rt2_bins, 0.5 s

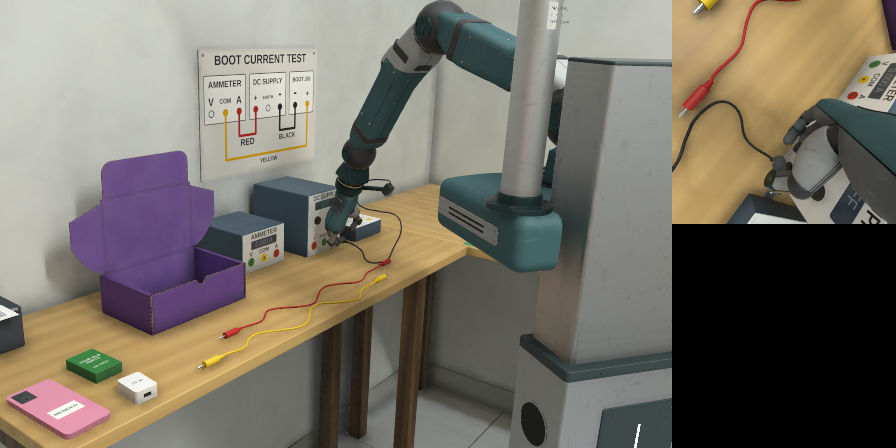R 664 166 50, 57 -43 -70, -19 76 -62, 12, tips 18 28 106, 17 66 108, 6 43 74. Base. Camera -821 677 544, 91 -30 -28, -30 -95 3

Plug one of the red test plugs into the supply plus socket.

0 107 118 131 160 124 67 224 128 128 128 128 128 128 128 128 128 128 128 128
